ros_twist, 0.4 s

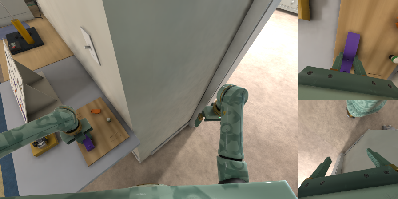R 382 -296 90, 0 0 -100, 0 100 0, 110. L 364 291 26, 0 0 -100, 58 -82 0, 31. Base. Camera 121 -4 660, 59 -3 -81, -5 -100 0

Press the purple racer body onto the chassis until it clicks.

right_twist: {linear: {x: 0.000, y: 0.000, z: 0.000}, angular: {x: 0.00, y: 0.00, z: 0.00}}
right_gripper: {position: 0.110}
left_twist: {linear: {x: -0.001, y: 0.002, z: 0.084}, angular: {x: 0.00, y: 0.00, z: 0.07}}
left_gripper: {position: 0.020}
cmd_vel: {linear: {x: 0.000, y: 0.000}, angular: {z: 0.000}}
